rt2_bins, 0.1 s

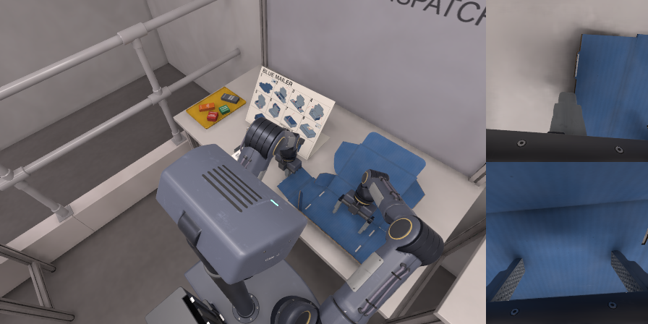R 483 -30 817, -34 -1 -94, 2 -100 0, 109. L 464 283 836, 0 -3 -100, 2 -100 3, 0. Base. Camera -48 -148 1831, 33 50 -80, 76 -65 -9

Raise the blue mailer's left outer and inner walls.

0 128 128 128 128 128 128 1 128 125 132 123 127 126 254 128 128 128
